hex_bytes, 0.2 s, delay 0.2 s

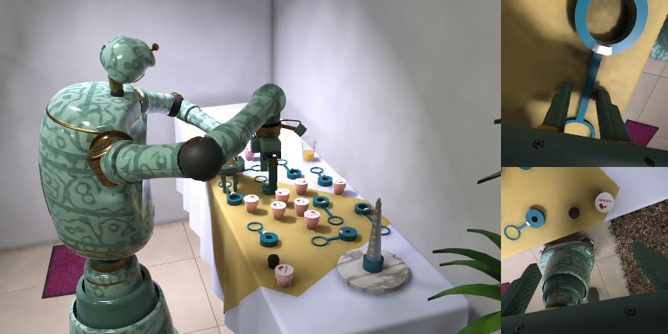R 34 619 1251, 0 100 -1, 16 -1 -99, 110. L -98 914 1751, -1 100 -1, -96 -1 -29, 30. Base. Camera 928, -1 43 90, 100 2 0

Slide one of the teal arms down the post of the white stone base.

80080080080080080000080380A81E8037F4800B91800800800
